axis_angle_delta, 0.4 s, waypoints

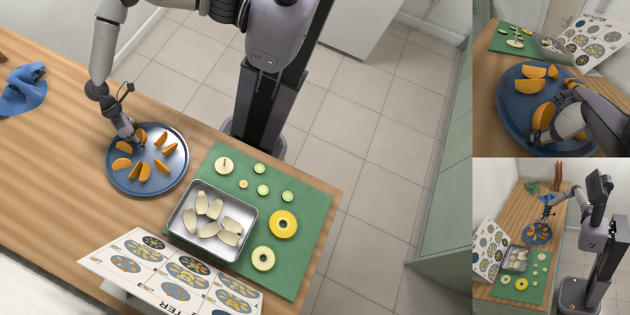R 423 -280 21, -29 29 -91, 71 70 0, 43, tips 12 2 105, 13 80 105, 5 36 58, -9 35 51. Base. Camera 800 160 1016, -42 -11 -90, -44 89 10

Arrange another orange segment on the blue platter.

position: 0.0 -0.1 1.0; gripper: 5.2; thumb: 0.1 -0.8 -0.1; index: 0.0 0.0 0.0; middle: 0.0 0.0 0.3; ring: 0.0 -0.1 0.4
base: 0.0 0.0 0.0
